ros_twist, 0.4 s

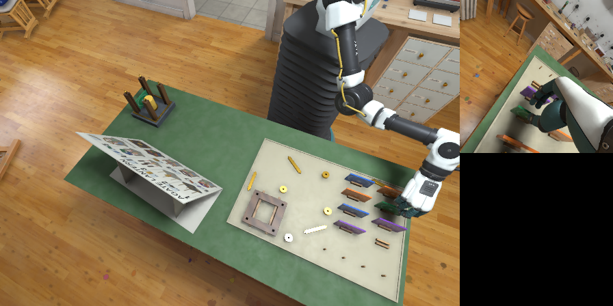R 554 -450 89, 0 0 -100, 32 -95 0, 15, tips 15 32 125, 24 61 126, 7 62 126, -10 40 66, -22 39 60. Base. Camera 300 -951 823, -35 32 -88, 72 69 -4

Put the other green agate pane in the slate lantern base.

twist: {linear: {x: 0.001, y: 0.001, z: -0.022}, angular: {x: 0.00, y: 0.00, z: 0.00}}
gripper: {position: 0.015}
thumb: {thumb_x: 0.000, thumb_y: 0.000, thumb_z: 0.000}
index: {index_x: 0.000, index_y: 0.000, index_z: 0.000}
middle: {middle_x: 0.000, middle_y: 0.000, middle_z: 0.000}
ring: {ring_x: 0.000, ring_y: 0.000, ring_z: 0.000}
little: {little_x: 0.000, little_y: 0.000, little_z: 0.000}
cmd_vel: {linear: {x: 0.000, y: 0.000}, angular: {z: 0.000}}
